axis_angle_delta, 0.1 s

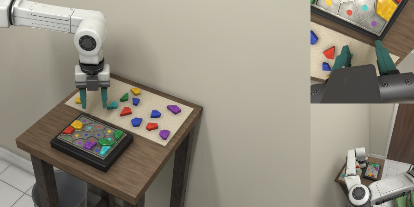R 671 -232 74, 0 1 -100, -21 98 1, 49. Base. Camera -245 -476 836, 78 5 -63, 10 -99 4

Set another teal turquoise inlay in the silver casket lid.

position: 3.8 -2.0 -0.9; rotation: -0.01 -0.02 1.00 22.9
base: 0.0 0.0 0.0
